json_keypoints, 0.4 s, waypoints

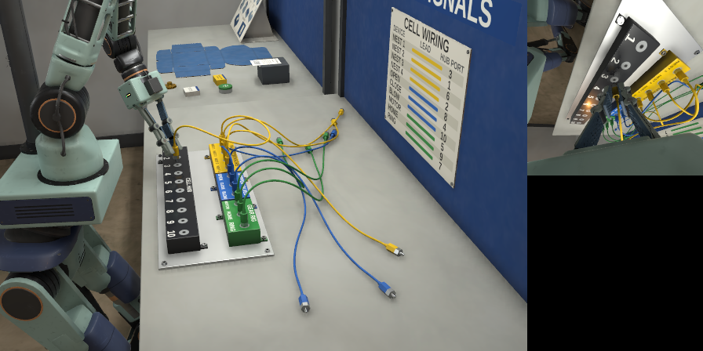R 220 184 92, 39 -32 -86, 61 79 -2, 15. Base. Camera 414 -1180 687, 2 89 -45, 100 -4 -3
{"arm": {"points": [173.0, 222.3, 195.3, 209.4, 169.8, 92.1, 231.0, 197.8, 91.6]}, "base": [0.0, 0.0, 0.000]}

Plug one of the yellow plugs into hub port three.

{"arm": {"points": [172.3, 221.9, 181.9, 214.9, 176.5, 78.8, 227.1, 192.3, 78.8]}, "base": [-0.5, -0.1, 0.000]}
